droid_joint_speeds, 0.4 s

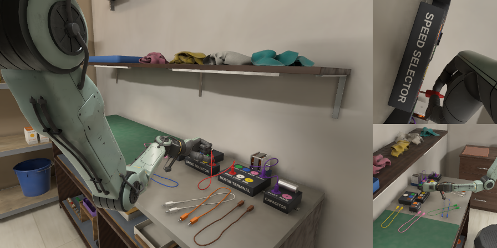R joints -13 23 73 -69 -50 -3, 790 -42 73, 30 -90 -32, 96 28 9, 0, tips 22 42 129, 24 67 132, 8 54 76, -13 52 67. Torso joints 576. Base. Camera -123 -340 468, 87 42 -25, 45 -89 3

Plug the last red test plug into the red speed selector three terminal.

[0.02, -0.02, 0.13, 0.12, 0.00, -0.07, 1.00, 0.001, -0.002, 0.001, -0.001, 0.003, 0.003, 0.000, 0.000, 0.000, 0.000, 0.000, 0.000, 0.000, 0.000, 0.000, 0.000]
